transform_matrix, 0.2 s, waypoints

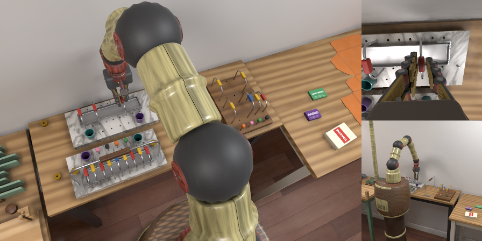R 663 111 72, 0 1 -100, 11 -99 -1, 18. Base. Camera 85 142 1005, 40 -22 -89, -30 -95 10
matrix: 0.994 0.109 0.001 0.663 0.109 -0.994 0.009 0.111 0.002 -0.009 -1.000 0.072; gripper: 0.018
base: 0.000 0.000 0.000

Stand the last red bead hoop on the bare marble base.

matrix: 0.994 0.109 0.000 0.663 0.109 -0.994 0.009 0.111 0.001 -0.009 -1.000 0.072; gripper: 0.026
